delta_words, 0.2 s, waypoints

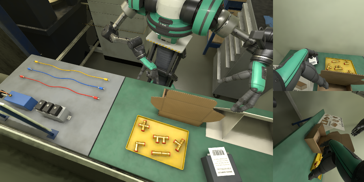R 47 646 497, -16 84 -52, 95 0 -31, 72, tips 15 -12 123, 15 105 124, 6 44 74, -10 40 66, -21 39 60. L 320 441 266, -55 83 -4, -12 -3 99, 96, tips 15 12 123, 21 -106 124, 4 -106 125, -13 -107 122, -28 -104 102. Base. Camera 783, -3 84 55, 100 3 0

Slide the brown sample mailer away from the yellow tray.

R right 40 near 30 tipnear 5 tipright 1 close 12t500508502i500486502m500500500r500501500l500500500 L right 0 B500500500
